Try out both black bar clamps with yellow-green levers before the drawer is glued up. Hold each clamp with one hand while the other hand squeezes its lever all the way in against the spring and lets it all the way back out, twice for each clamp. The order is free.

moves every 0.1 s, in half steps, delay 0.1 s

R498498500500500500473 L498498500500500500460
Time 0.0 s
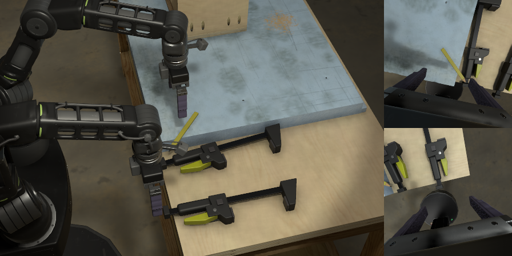C549 R473809461500600500524500403110e391727445 L487809541501600500524500403110e402737548

R500504512502500494500 L512502502500500498460
R503512530504498488500 L532506505502498492460
R508522552505496480500 L556514506504496488500
R514530568509496472500 L578522505505496484460
R520536575511496468500 L588530499505496480460
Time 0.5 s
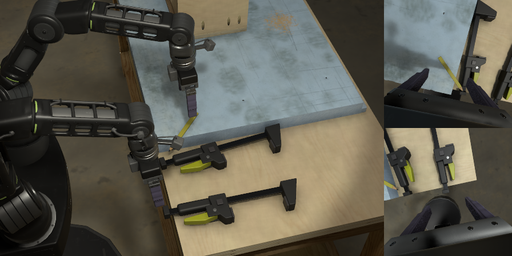C549 R474813469511599503526500403085e387727447 L497812542506600502526500403094e407739546

R525538577511496466500 L590534493505496478460
R525538577511494466500e483502521 L586538485507494480460
R526538573511494466500 L583542479507494480460
R530538571511496466500 L577546473505494478464
R532540571513496466500 L571550468505496478500
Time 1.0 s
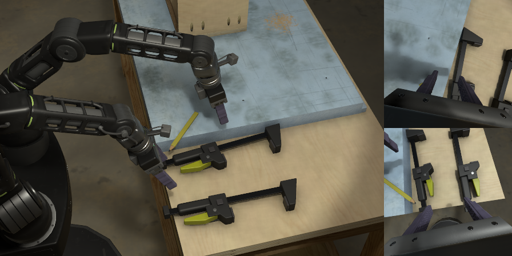C549 R482824489541590513530500405083e382727452 L521823538523597508530501405049e419750539

R528534561511496470500 L559544468505496482500
R522526547509496476500 L543534473503496484500
R511514530506496486500 L523520481
R502504512 L508506492502500496500
hold
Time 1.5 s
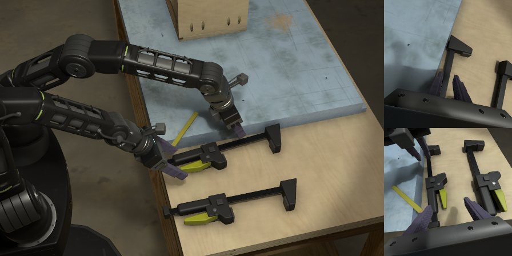C549 R488832502558579520533500406083e386728462 L533832531534593512533500406026e425758533

L498498500500500498500
hold
hold
R498498500500500498500
hold
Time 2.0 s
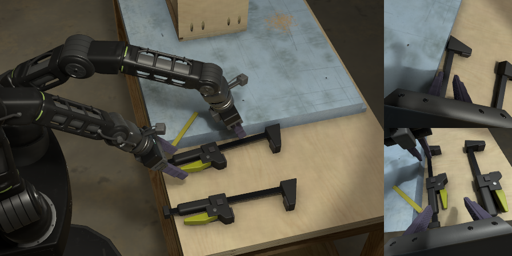C549 R488832502558579520533500406083e386728461 L533832531535593512533500406026e425758532

L496496500
hold
hold
L498502502
L500520504
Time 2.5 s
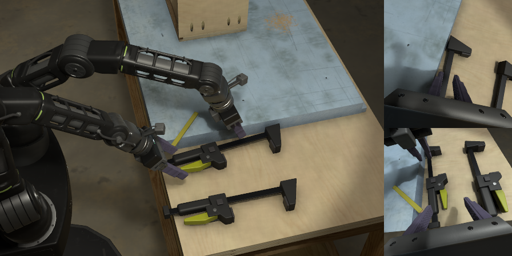C549 R488832502558579520533500406083e386728462 L533832531535593512533500406026e425757532

L504538506
L508548506
L508546504
L506538504
L504528502500500500473
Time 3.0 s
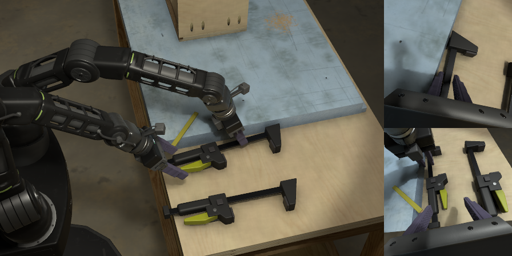C549 R488832502558579520533500406083e386728462 L535843533535593512533500406026e428761532

L502518502
L502512502
hold
hold
hold
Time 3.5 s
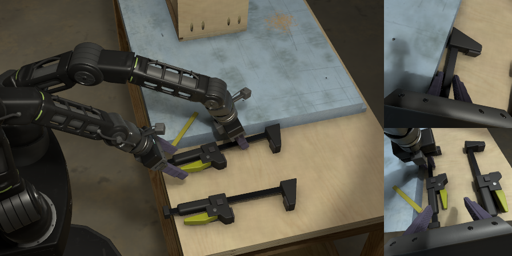C549 R488832502558579520533500406083e386728462 L536847533535593513533500406026e430764532

hold
hold
hold
R502510502 L503498484
R506522504 L509498470
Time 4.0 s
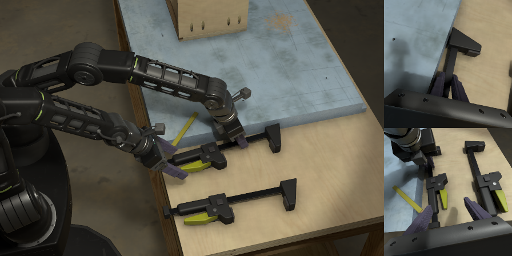C549 R488832502558579520533500406083e386728462 L536847533535593513533500406019e430764532

R508530504 L513498460
R508530504 L509498464
R506532504 L503498478
R506534504 L500498492
R508532504
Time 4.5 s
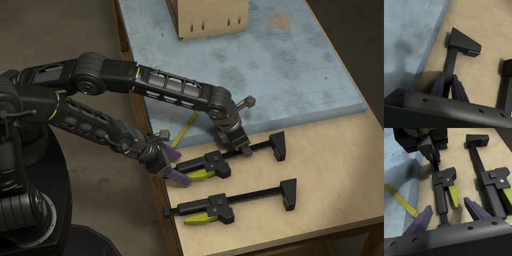C549 R491841503558579520533500406083e393729466 L539847525535593513534500406019e432769529

R508526504500500500491
R504518502
R500510502502498500460
R498502502502498500460
R498500504500500500460
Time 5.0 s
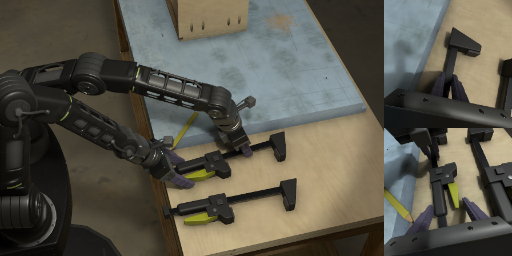C549 R493847504558579521534500406071e400730469 L539847525535593513533500406019e432769529

R500498508500500500467
R502498510
R500498508
R498498506
R500498506
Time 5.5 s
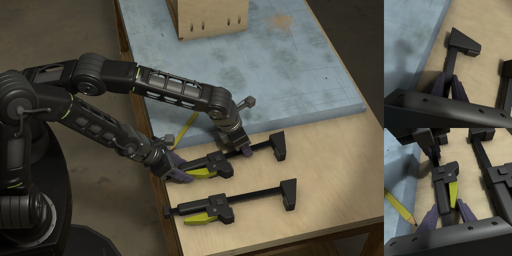C549 R494847506558579520533500405048e401731471 L539847525535593513535500406019e432770528

hold
L496498498
hold
R498498502500498500520
R500498500
R500498496
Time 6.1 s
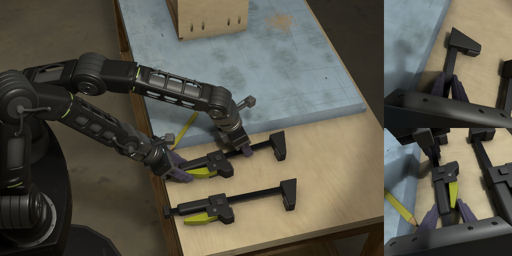C549 R494847506558579520532500405048e400731472 L539847525535593513534500406019e432770529

R502498492
R502498490500498500526
R500498496
hold
hold
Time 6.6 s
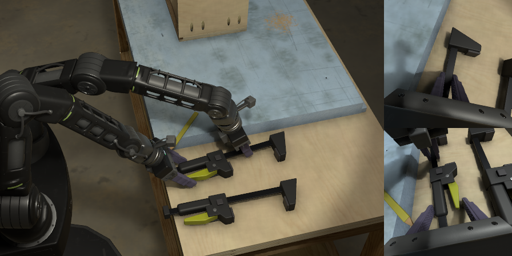C549 R495847505558579521533500406074e402731469 L539847525535593513533500406019e432769529

R498498500500500500460
hold
R498498502
R500498506
R502498510
R502498510
R500498510
R498498504
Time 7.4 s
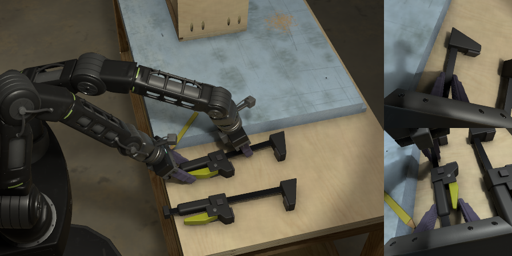C549 R495847506558579520533500405051e402731471 L539847525535593513534500406019e432770528

hold
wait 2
R498498500500498498519
R500498496
R500498492
R502498490500498500529
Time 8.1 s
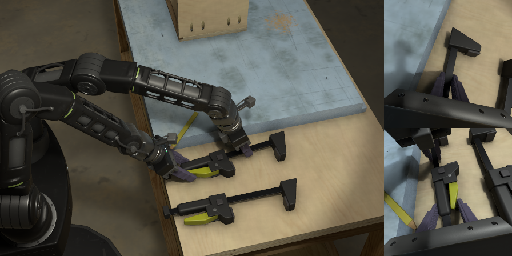C549 R496847506558579520532500405049e402731472 L539847525535593513534500406019e432770528

hold
hold
hold
R498498500500500500505 L496498500498500500526
hold
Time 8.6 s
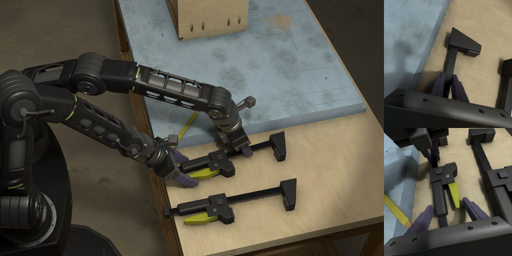C549 R496847505558579521533500406078e403731470 L539847525535593513533500406019e432769529

L498496500
R498498498
hold
R498498500
R498494500 L496496500
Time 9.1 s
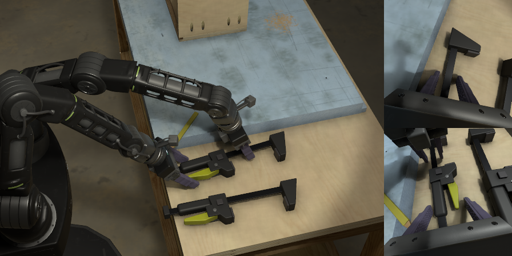C549 R496847505558579521533500406083e403731470 L539847525535593512533500406045e432769529

R494478498 L494478498502502498500
R488458494500502500500 L490454492502502494500
R481440483498504500500 L487434478504504490500
R479432467498506502500 L487428460504506488500
R480444447500506502500 L490442436504506488500
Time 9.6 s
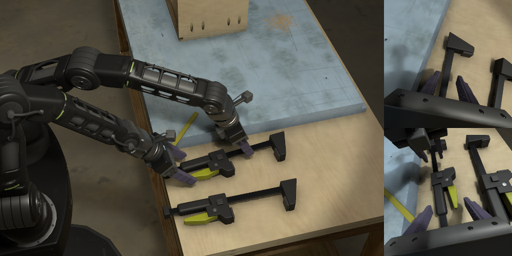C549 R494839503558579520532500405083e395729466 L537838523539591513532500405045e428763528

R484464428500506502500 L497464420504504488500
R487484416498508502500 L505484410504506488500
R489496412498508500500 L507494408504506488500
R489502412498506500500 L509502410504506488500
R491506414498506502500 L509504412504506488500
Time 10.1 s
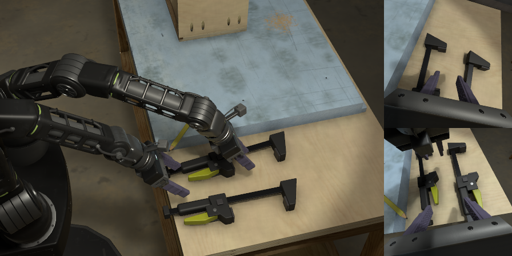C549 R490830484558580517527501404083e385727452 L537830501550586513526500404045e422762517

R494508430498506502500 L508504428504504490500
R494506450 L506504448502504492500
R497502474 L503502476
R498498492498502500500
hold
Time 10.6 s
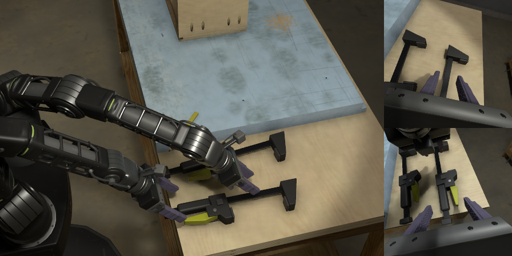C549 R489832468557581514524501403083e383727444 L539831484557581514523500403045e423769508

hold
hold
hold
hold
R496496502
hold
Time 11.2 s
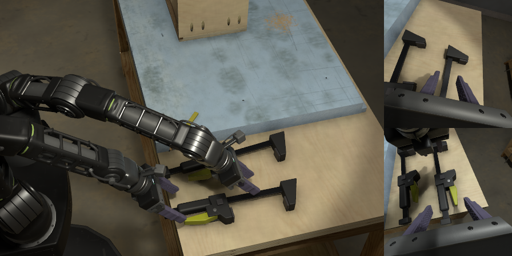C549 R489832467557581513523500403083e382727445 L539831484557581513523500403045e423769509

hold
hold
R504520504 L502518502
R512540506 L506540504
R516548505 L510552508
R514544506 L510546506
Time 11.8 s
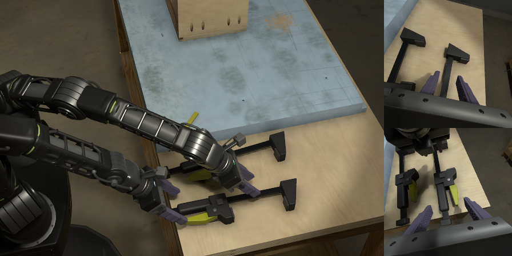C549 R490836468557581513523500403083e388727445 L540836484557581513523500403045e424772508

R510536506 L506538504
R506528506500500498491 L504526502500500498460
R504518504 L502518504500500500460
R502510502 L502510504500500500460
L500504502500500500460
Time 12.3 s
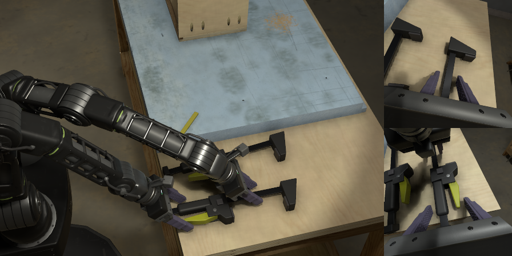C549 R494846469557581513523500403078e399728449 L543845485557581513523500403040e426777508

hold
hold
hold
hold
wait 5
R498498502500500500460
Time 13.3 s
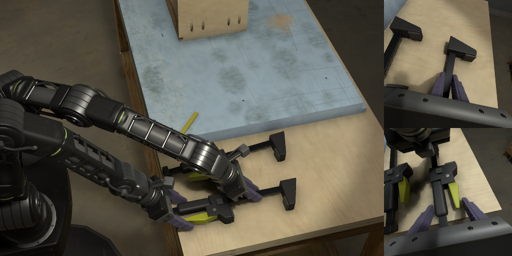C549 R494847469557581513523500403074e400728449 L543846485557581513523500403019e427777508

R498498504
R500498506
R502498508
R502496510
R500496510500498500500
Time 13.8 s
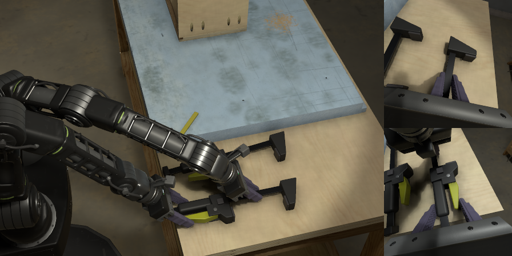C549 R495847470557581513522500402055e401728449 L543846485557581514524500403019e427778508

R498498506
hold
hold
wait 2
R498496500500498500519
R498496498
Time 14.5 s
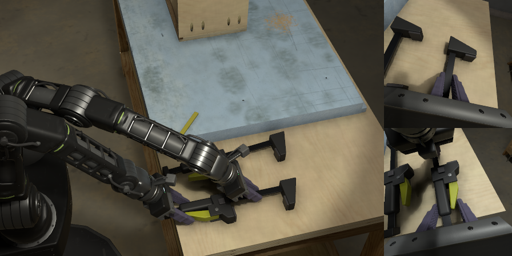C549 R495847471557581513522500402049e401728451 L543846485557581514524500403019e427778508

R500498494
R498498494500496500516
R498498494500498500500
R498498498500500500460
R498498502
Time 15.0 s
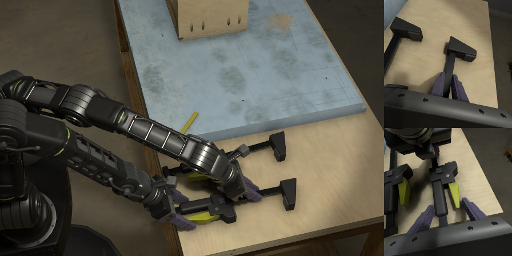C549 R495847469557581514523500403074e401728448 L543846485557581514523500403019e427777508

R498498504
R500496506
R502496510
R502498510
R502498510
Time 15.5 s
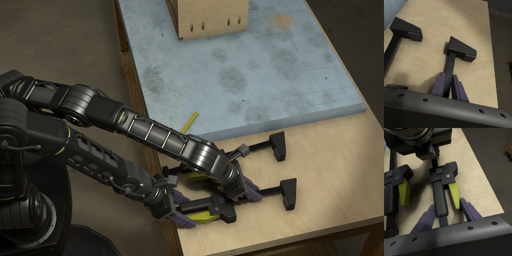C549 R496847470557581513522500403059e402728450 L543846485557581514523500403019e427777508

R498498506
hold
hold
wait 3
R496498504
hold
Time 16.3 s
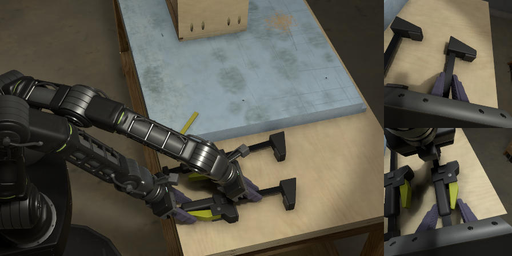C549 R496847471557581513522500402049e402728451 L543846485557581514523500403019e427778508

hold
hold
R498498500500496500519
R498498496
R498498494
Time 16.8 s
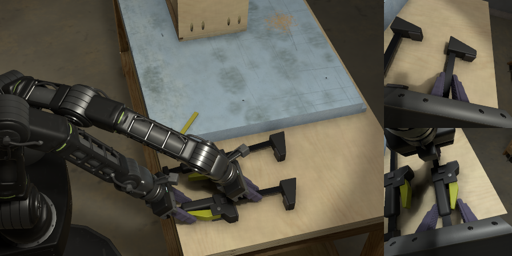C549 R496847471557581513522500402049e402728451 L543846485557581514523500403019e427778508

R500498492500498500529 L498498500500502500500
hold
L496498502
R496498500
R496498500500500498506 L496498502500500500526
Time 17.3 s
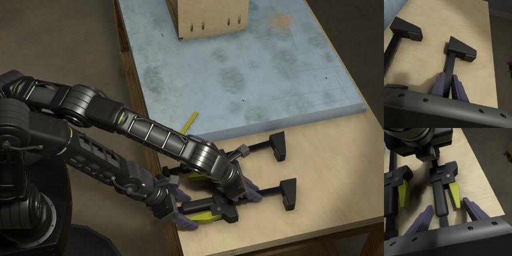C549 R497847470557581513523500403078e403728449 L543846485557581514523500403019e427778508

hold
R498496502 L498496502
hold
hold
hold
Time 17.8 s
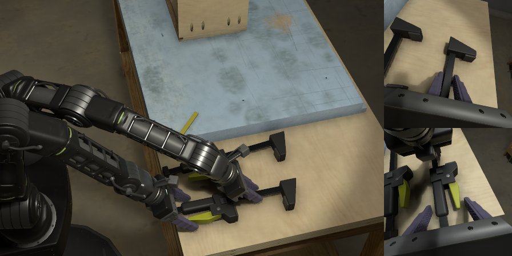C549 R497847470557581513523500403084e402728449 L543846485557581514523500403031e427778508

hold
hold
R498494500 L496494500
R494476498 L492476500
R492454496 L486452502
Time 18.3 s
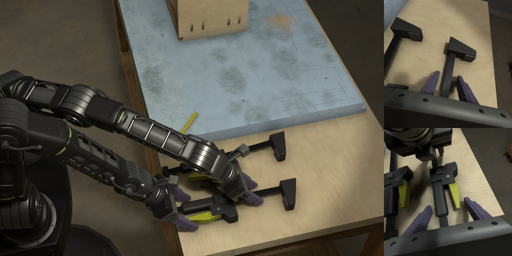C549 R497846470557581513523500403084e402728449 L543845485557581514523500403045e427777508

R490440490 L480434507
R489434482e441496482 L476426511
R491428474e440498486 L473424519
R493424462e440502486 L465418531e462436513
R496430454e452504488 L463424535e460438515
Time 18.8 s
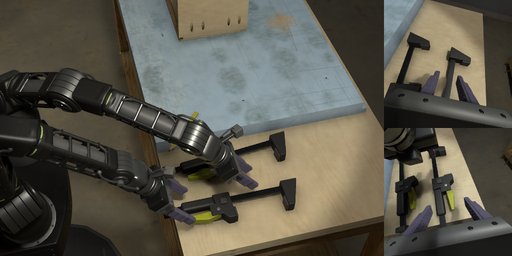C549 R495829465558581514523500403084e387727444 L537827488557581514523500403045e421765510

R499448458 L467442531e467452517
R501468470 L479466525
R500486486 L490486512
hold
R498498502 L496496502
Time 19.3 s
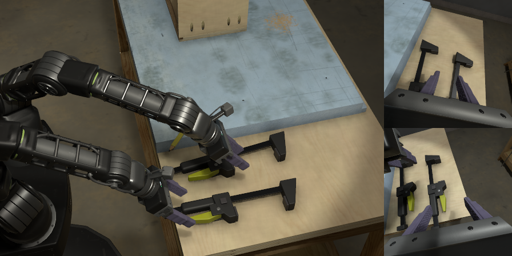C549 R495819456557581514523500403084e379728442 L532816494557581514523500403045e413754513

hold
hold
hold
hold
hold
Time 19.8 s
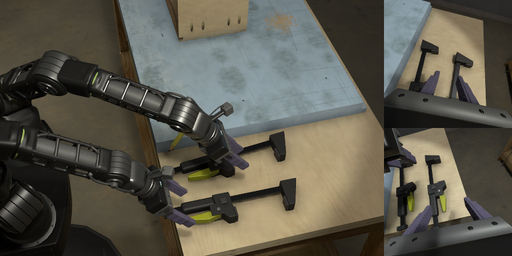C549 R495819457557581513523500403084e379728442 L532816494557581514523500403045e413754513

hold
hold
hold
hold
hold
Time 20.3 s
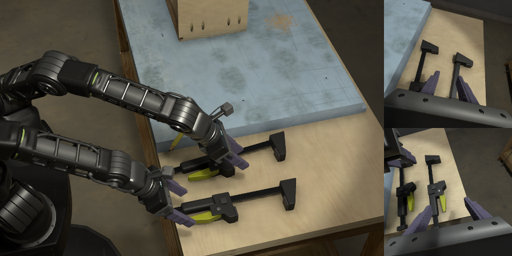C549 R495819457557581513523500403084e379728442 L532816494557581514523500403045e413754513

done
